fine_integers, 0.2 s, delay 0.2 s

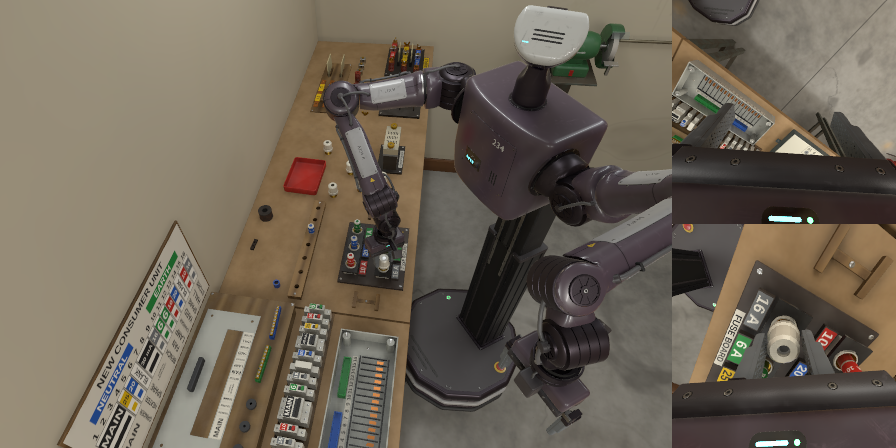R 343 -97 79, 0 0 -100, 100 -3 0, 39. L 404 482 470, 0 0 -100, 0 100 0, 110. Base. Camera 771 594 1249, -24 -59 -77, -90 43 -5
34270,-9699,7946,-22506,-21900,-26,3942,40355,48170,47010,-10,-31395,45,11000,0,0,0

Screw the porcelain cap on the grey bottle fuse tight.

34229,-9684,7973,-22708,-21687,-14,70,40334,48154,47018,-13,-31406,28,11000,-2,-3,-3
